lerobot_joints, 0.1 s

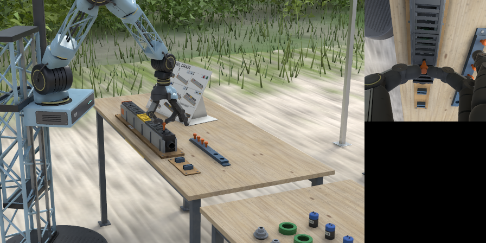R joints 35 34 56 130 -48 39 25, 531 101 127, 0 0 -100, 85 53 0, 9, tips 0 -19 158, 30 98 175, 0 13 160, -30 95 176. Torso joints 502. Base. Camera 990 -2410 925, -14 94 -30, 99 15 0
{"j1.pos": 34.9, "j2.pos": 34.2, "j3.pos": 56.1, "j4.pos": 130.1, "j5.pos": -47.7, "j6.pos": 39.3, "j7.pos": 24.6, "grip.pos": 6, "thumb_x.pos": 0.0, "thumb_y.pos": -19.4, "thumb_z.pos": 158.1, "index_x.pos": 30.3, "index_y.pos": 97.7, "index_z.pos": 175.4, "middle_x.pos": 0.0, "middle_y.pos": 13.0, "middle_z.pos": 160.3, "ring_x.pos": -30.3, "ring_y.pos": 94.9, "ring_z.pos": 176.4, "t1.pos": 502.1, "forward.pos": 0.0, "left.pos": 0.0, "turn_left.pos": 0.0}

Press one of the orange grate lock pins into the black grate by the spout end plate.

{"j1.pos": 31.0, "j2.pos": 32.4, "j3.pos": 53.5, "j4.pos": 131.1, "j5.pos": -50.7, "j6.pos": 38.6, "j7.pos": 29.0, "grip.pos": 0, "thumb_x.pos": 0.0, "thumb_y.pos": -14.3, "thumb_z.pos": 155.0, "index_x.pos": 30.3, "index_y.pos": 97.9, "index_z.pos": 175.3, "middle_x.pos": 0.0, "middle_y.pos": 5.8, "middle_z.pos": 156.5, "ring_x.pos": -30.3, "ring_y.pos": 94.6, "ring_z.pos": 176.6, "t1.pos": 502.1, "forward.pos": 0.1, "left.pos": 0.0, "turn_left.pos": 0.0}
